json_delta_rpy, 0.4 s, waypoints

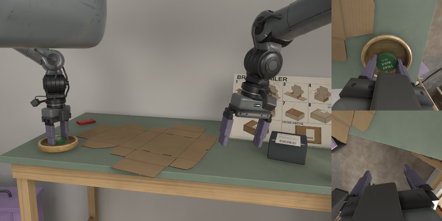R 443 -267 141, 0 17 -99, 71 -70 -12, 94. L 394 396 35, 0 0 -100, -100 -9 0, 54. Base. Camera -244 -423 376, 85 48 -23, 49 -87 2

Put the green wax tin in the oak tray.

{"right": {"position": {"x": 0.1, "y": 0.2, "z": -0.1}}, "left": {"position": {"x": -0.1, "y": -0.7, "z": -14.4}, "rotation": {"roll": 0.0, "pitch": -0.5, "yaw": 0.0}, "grip": 0.72}, "base": {"forward": -0.4, "left": 0.1, "turn_left": 0.0}}
